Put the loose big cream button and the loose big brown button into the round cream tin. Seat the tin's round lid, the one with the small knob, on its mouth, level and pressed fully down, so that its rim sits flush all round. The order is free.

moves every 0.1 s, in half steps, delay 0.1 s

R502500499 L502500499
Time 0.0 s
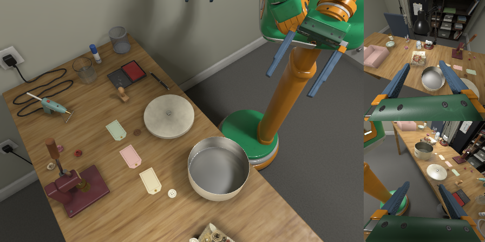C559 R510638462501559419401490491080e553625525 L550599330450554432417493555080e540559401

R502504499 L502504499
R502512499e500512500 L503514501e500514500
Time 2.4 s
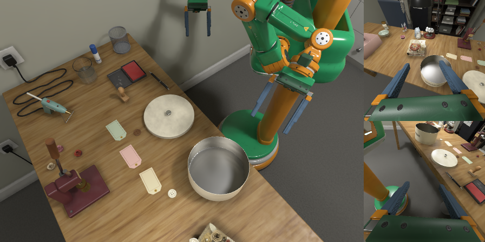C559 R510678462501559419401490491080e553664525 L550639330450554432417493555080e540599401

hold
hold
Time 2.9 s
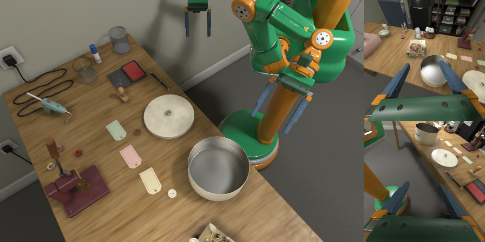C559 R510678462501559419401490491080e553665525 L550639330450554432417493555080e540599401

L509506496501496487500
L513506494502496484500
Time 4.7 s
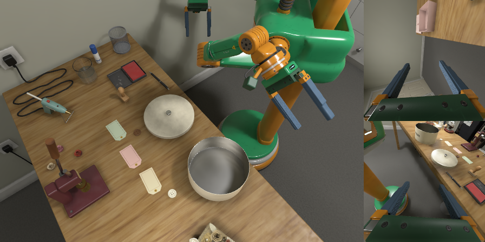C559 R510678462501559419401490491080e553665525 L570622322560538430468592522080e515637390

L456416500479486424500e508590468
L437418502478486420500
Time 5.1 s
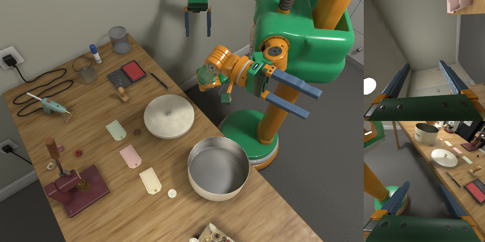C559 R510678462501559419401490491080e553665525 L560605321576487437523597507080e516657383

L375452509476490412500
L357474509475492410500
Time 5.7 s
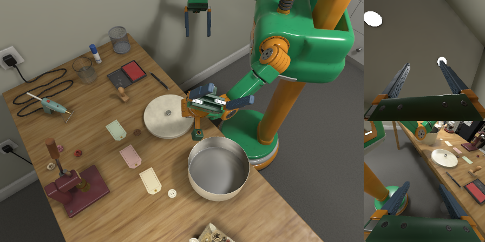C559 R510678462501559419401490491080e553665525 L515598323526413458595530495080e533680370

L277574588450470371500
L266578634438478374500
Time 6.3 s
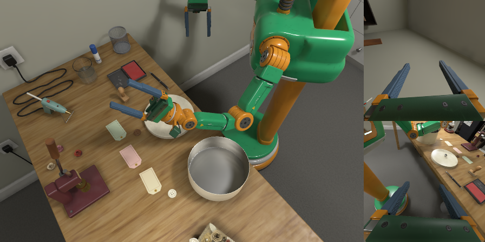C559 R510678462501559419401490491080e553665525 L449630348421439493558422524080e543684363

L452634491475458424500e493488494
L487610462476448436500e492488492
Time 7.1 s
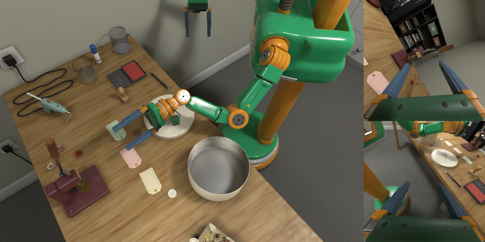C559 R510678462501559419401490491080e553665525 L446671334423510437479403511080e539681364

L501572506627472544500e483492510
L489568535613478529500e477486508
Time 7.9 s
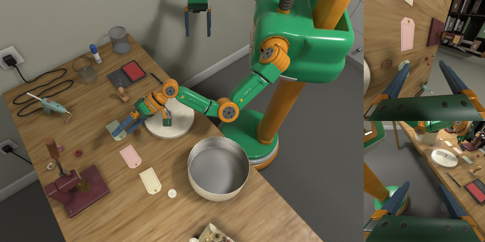C559 R510678462501559419401490491080e553665525 L439688353426556464464420451080e530672365

L500502539446560463500
L505504531448558466500
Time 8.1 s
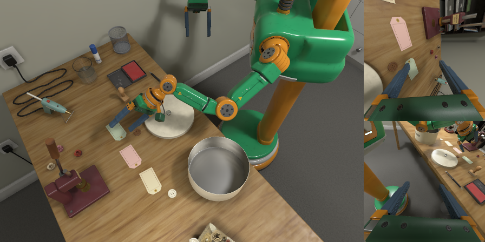C559 R510678462501559419401490491080e553665525 L438688358427561469443420479080e529669364

L508506523450554467500e492470492
L511506515456550469500e490470493
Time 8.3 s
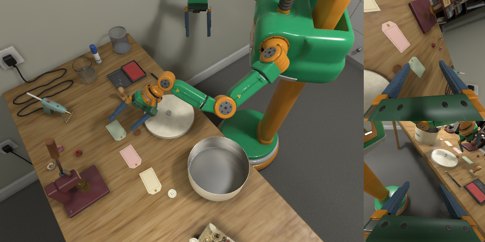C559 R510678462501559419401490491080e553665525 L438689361429565472431428508080e528666364

L513504510459546472500e493474494
L515506509464544472500e494476496
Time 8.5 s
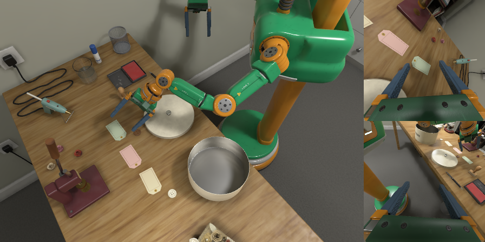C559 R510678462501559419401490491080e553665525 L439689363431568474427437527080e527663363

L515506504466540473500e495478498
L516506502470538476500e497482497
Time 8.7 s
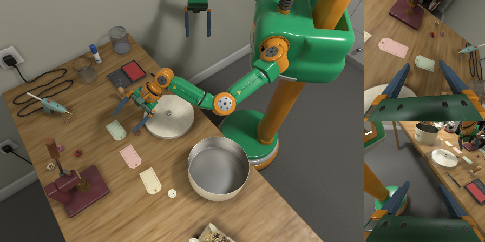C559 R510678462501559419401490491080e553665525 L441690364435572475429454553080e526660362

L516506497473534479500e498484496
L515504495476530480500e499486498
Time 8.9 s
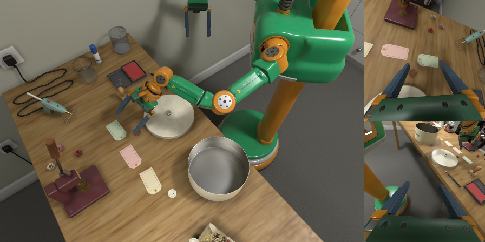C559 R510678462501559419401490491080e553665525 L442691364439575476434467568080e526658362

L514504496479528483500e496486500
L514502496483524486500e498484496
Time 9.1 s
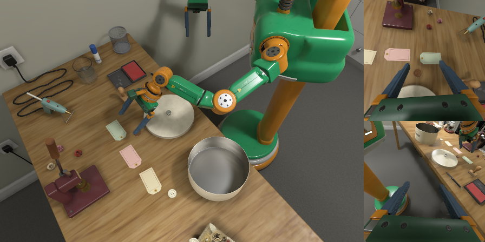C559 R510678462501559419401490491080e553665525 L443692363441577476439476575080e526657361

L514502496485520487500
L512502497488518488500
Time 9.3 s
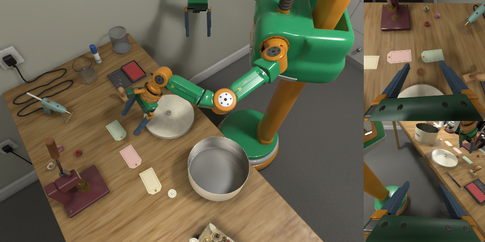C559 R510678462501559419401490491080e553665525 L445692363444579476447488584080e526655360

L510502498489514490500
L508502499492510492500
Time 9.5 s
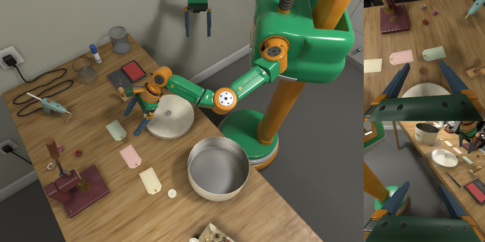C559 R510678462501559419401490491080e553665525 L446692362446581477453494588080e526654360

L506500499496508495500
hold
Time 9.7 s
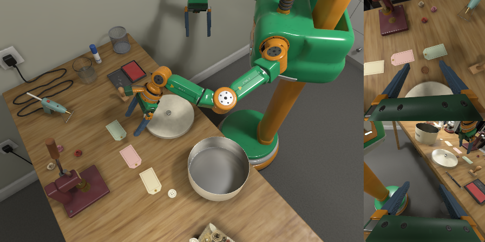C559 R510678462501559419401490491080e553665525 L447693362447582476457499590080e526654360

hold
L503500501500500500500
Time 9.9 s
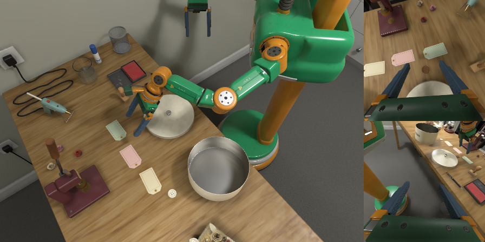C559 R510678462501559419401490491080e553665525 L447693362448582476458500591080e526654360

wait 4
L504498500
hold
L504498500
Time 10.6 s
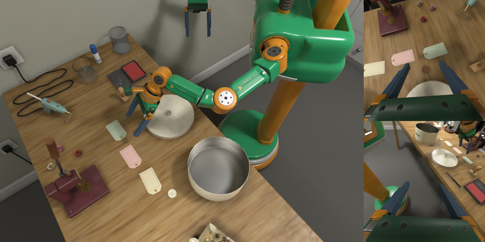C559 R510678462501559419401490491080e553665525 L447693362448582476458500591080e526654360

hold
hold
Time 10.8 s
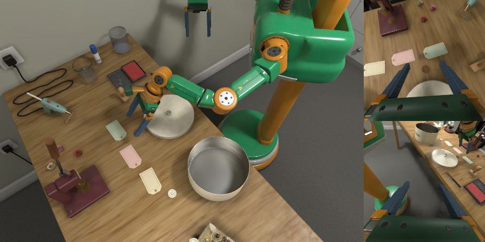C559 R510678462501559419401490491080e553665525 L447693362448582477459500591080e526654360

L503518503500500500483
L506538504500500500464
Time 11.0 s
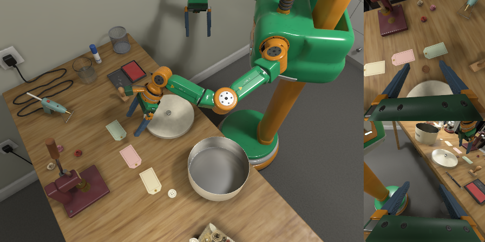C559 R510678462501559419401490491080e553665525 L447693362448582477458500591080e526654360

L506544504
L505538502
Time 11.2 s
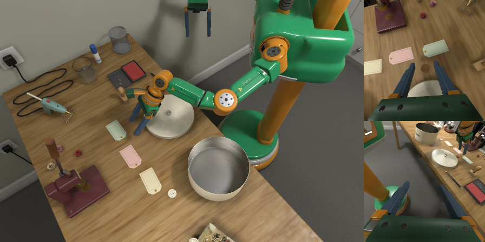C559 R510678462501559419401490491080e553665525 L448698362448582476458500591044e527655360

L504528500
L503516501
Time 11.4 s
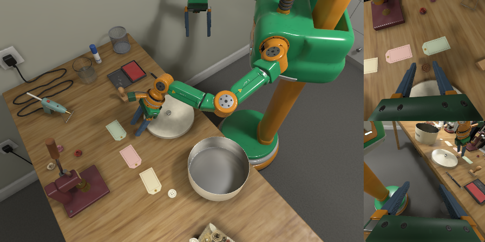C559 R510678462501559419401490491080e553665525 L448702362448582476458500591044e527657360

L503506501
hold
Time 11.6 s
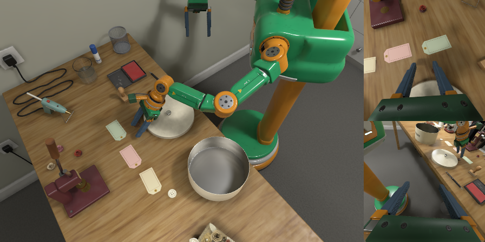C559 R510678462501559419401490491080e553665525 L448703363448582476458500591044e527658360

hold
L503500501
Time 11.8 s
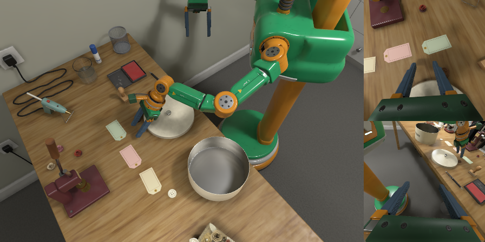C559 R510678462501559419401490491080e553665525 L448704362448582476458500591044e528658360

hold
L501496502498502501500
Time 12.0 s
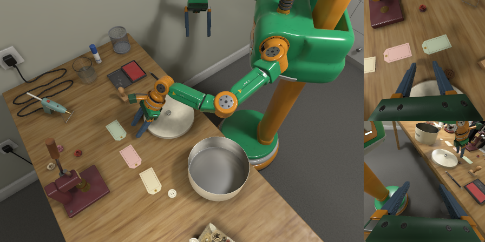C559 R510678462501559419401490491080e553665525 L448704362448582476458500591044e528658360

L502480510498506501500
L502468519500514500500
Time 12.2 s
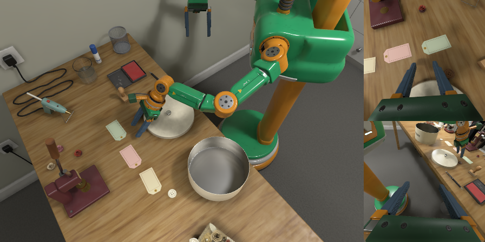C559 R510678462501559419401490491080e553665525 L448703363448582477460500591044e527658360

L499472527500524500500
L499484531500532500500
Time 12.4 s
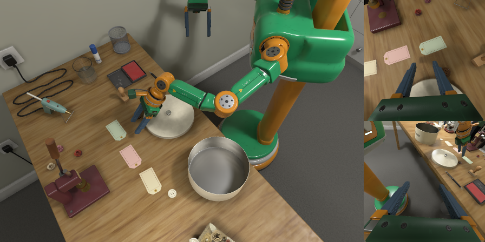C559 R510678462501559419401490491080e553665525 L448699365446582480466500594044e528657359

L499492533500536500500
L500496530500538500500
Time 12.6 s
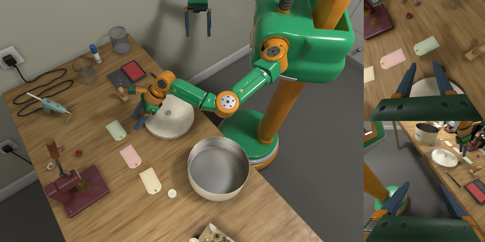C559 R510678462501559419401490491080e553665525 L447698369444582487478500598044e528656358

L499498533500538500500
L499502538500536500500
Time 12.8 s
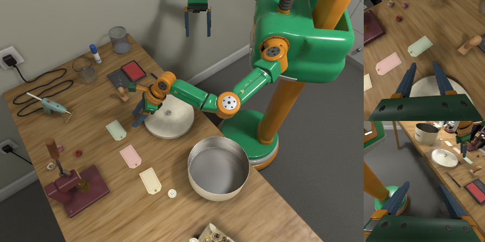C559 R510678462501559419401490491080e553665525 L447698372443582495492500600044e529656358

L500514544500524500500
L499524547500512500500
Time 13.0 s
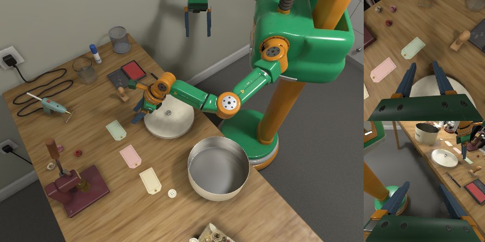C559 R510678462501559419401490491080e553665525 L447698375443582501502500600044e529656358

L500526530
L501520513
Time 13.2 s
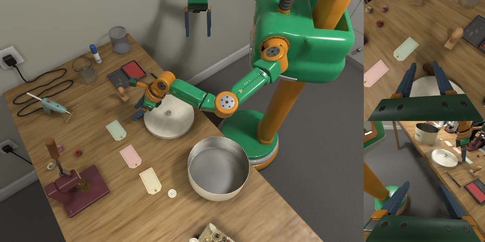C559 R510678462501559419401490491080e553665525 L446701380443582504507501600044e528658359

L503510503
hold
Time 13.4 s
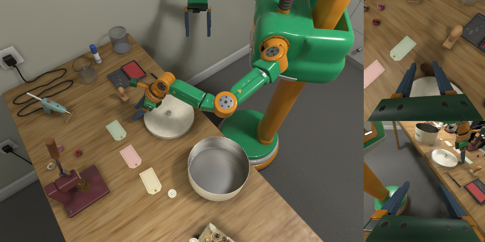C559 R510678462501559419401490491080e553665525 L446703382443582504508501600044e528659360

hold
hold
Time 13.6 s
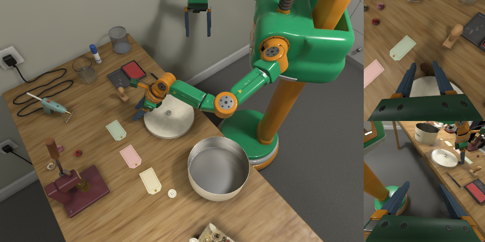C559 R510678462501559419401490491080e553665525 L446704382443582504508500600044e528659360

hold
L503502501
L503504501
L503508501
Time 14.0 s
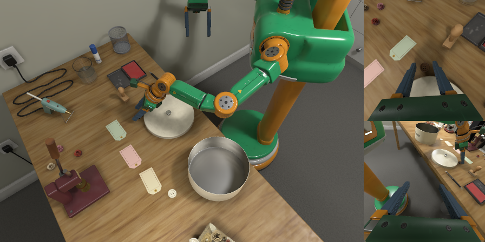C559 R510678462501559419401490491080e553665525 L446704382443582504508500600044e528659360

L503510501
L503510501
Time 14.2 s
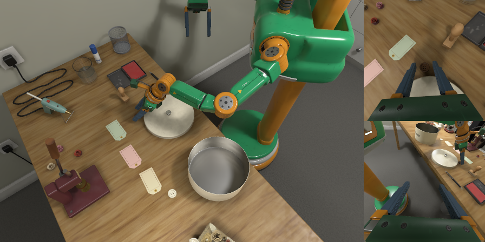C559 R510678462501559419401490491080e553665525 L446705382443582504508500600044e528659360

L503508501
L503508501
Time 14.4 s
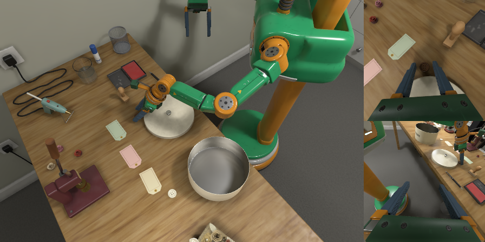C559 R510678462501559419401490491080e553665525 L446706382443582504508500600044e528660360

L503510501
L502510499
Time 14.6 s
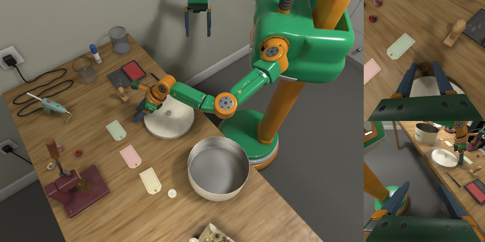C559 R510678462501559419401490491080e553665525 L446707382443582504508500600044e528660360

L502500499
hold
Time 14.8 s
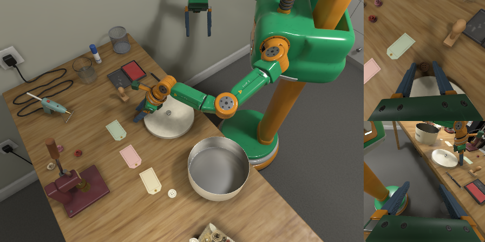C559 R510678462501559419401490491080e553665525 L446707382442581504507500600044e528660360

hold
hold
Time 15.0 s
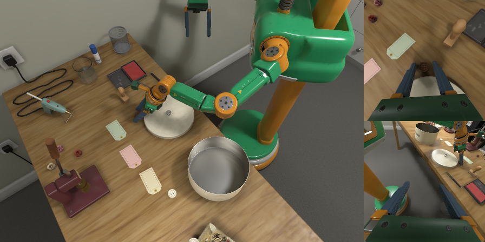C559 R510678462501559419401490491080e553665525 L446707382443582504508500600044e528660360

hold
hold
L503500501500500500479
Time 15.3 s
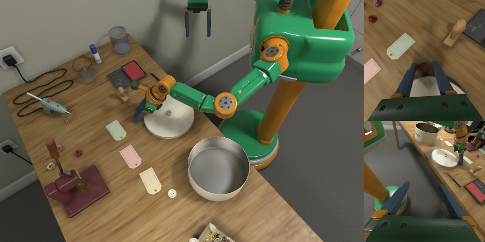C559 R510678462501559419401490491080e553665525 L446707382443582504508500600044e528660360

hold
hold
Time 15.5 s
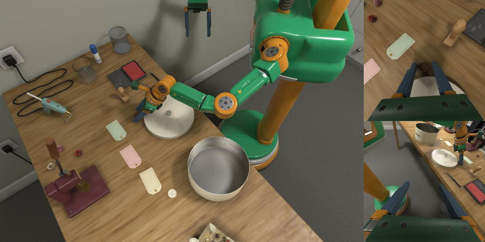C559 R510678462501559419401490491080e553665525 L446707382443582504508500600032e528660360

hold
L505488496
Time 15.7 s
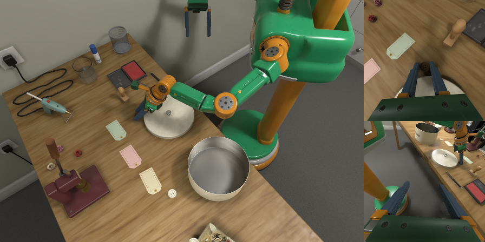C559 R510678462501559419401490491080e553665525 L446707382443582504508500600028e528660360

L509464491500500500493
L522442480500498500504
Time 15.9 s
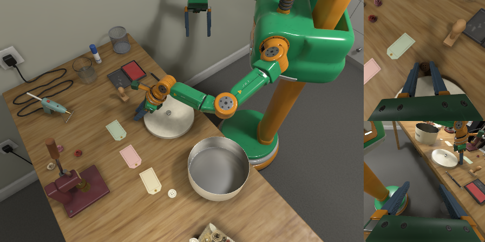C559 R510678462501559419401490491080e553665525 L446706382443582504508500600028e528660360

L539434461500494500500
L552438444500488500500
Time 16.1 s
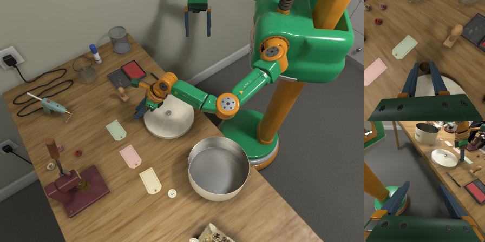C559 R510678462501559419401490491080e553665525 L448700380443582504507500600028e530657357

L560450432502480499500
L565462425501472497500
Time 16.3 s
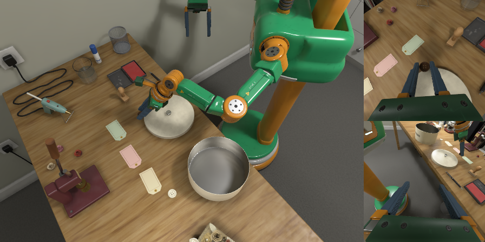C559 R510678462501559419401490491080e553665525 L452695375442582502504500600028e534654352

L568470422499468498500
L570476421499466498500
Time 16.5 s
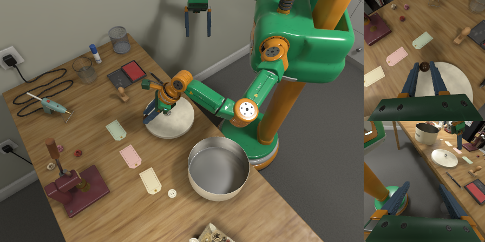C559 R510678462501559419401490491080e553665525 L461688366442582496493499600028e541652347

L570480421499464498500
L570484421501464497500
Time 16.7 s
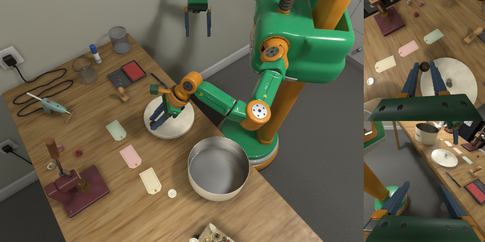C559 R510678462501559419401490491080e553665525 L466686359442581491484500599028e548648343

L570486421501464497500
L573486422499464498500
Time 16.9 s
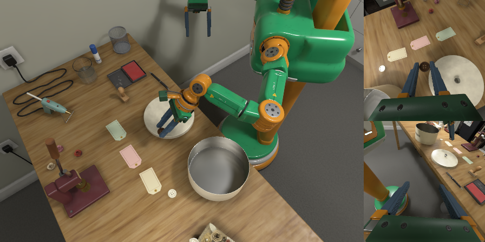C559 R510678462501559419401490491080e553665525 L476684349445582482468499595028e555644340

L573488422499464498500
L572488420499464498500
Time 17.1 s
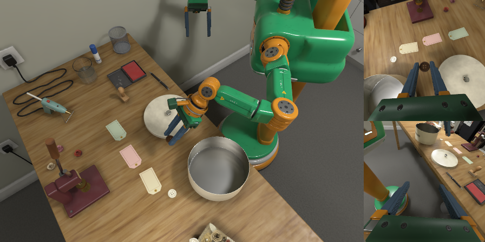C559 R510678462501559419401490491080e553665525 L483682340448582475456499590028e563640339

L574488419499464498500e558480503
L574490421499468498500e555484506
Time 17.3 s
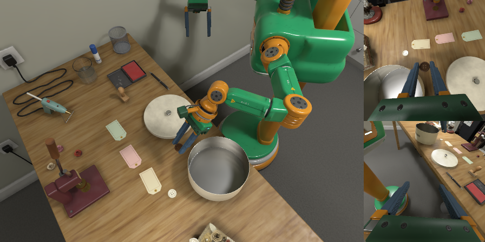C559 R510678462501559419401490491080e553665525 L491681332452582469444499583028e570637339

L574490421499472498500e552486510
L569494428499478498500
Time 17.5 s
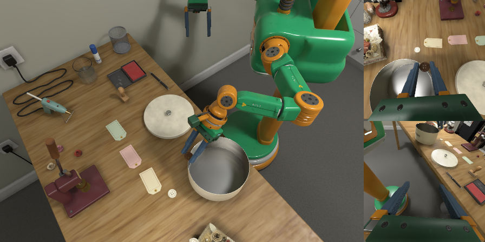C559 R510678462501559419401490491080e553665525 L499680323456582463435499576028e576635340

L555500443499486498500
L538502461
